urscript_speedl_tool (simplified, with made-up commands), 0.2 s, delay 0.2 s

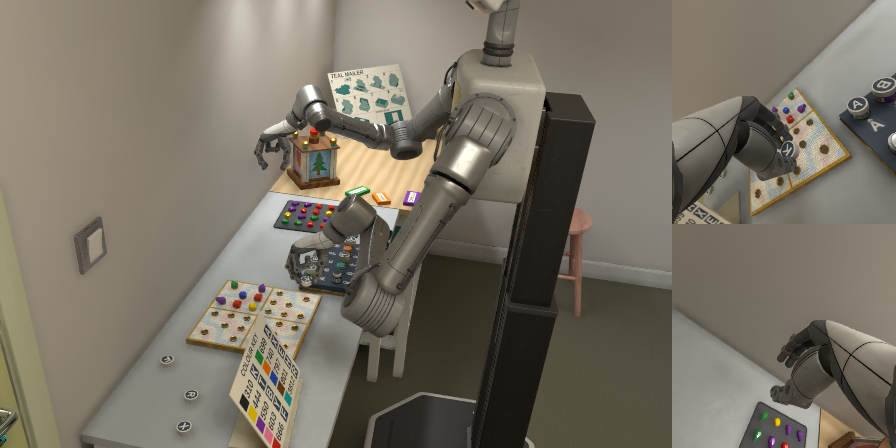R -158 738 1747, 0 100 0, -98 0 19, 39, tips 14 23 134, 25 78 135, 7 78 136, -11 44 71. L -39 881 1349, -6 99 -11, 97 3 -22, 22, tips 15 -30 134, 26 -69 136, 6 -67 136, -11 -47 60. Base. Camera 990, 2 47 88, 100 -4 0

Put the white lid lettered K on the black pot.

right: speedl(in_tool([-0.002, 0.000, 0.000, 0.00, 0.00, 0.00]), a=5)
right: rq_move(158)
right: set_thumb([0.000, 0.000, 0.000])
right: set_index([0.000, 0.000, 0.000])
right: set_middle([0.000, 0.000, 0.000])
right: set_ring([0.000, 0.000, 0.000])
left: speedl(in_tool([0.200, 0.053, -0.040, 0.08, 0.03, 0.55]), a=5)
left: rq_move(236)
left: set_thumb([0.000, 0.000, 0.000])
left: set_index([0.000, 0.000, 0.000])
left: set_middle([0.000, 0.000, 0.000])
left: set_ring([0.000, 0.000, 0.000])
set_base([0.000, 0.000, 0.00])
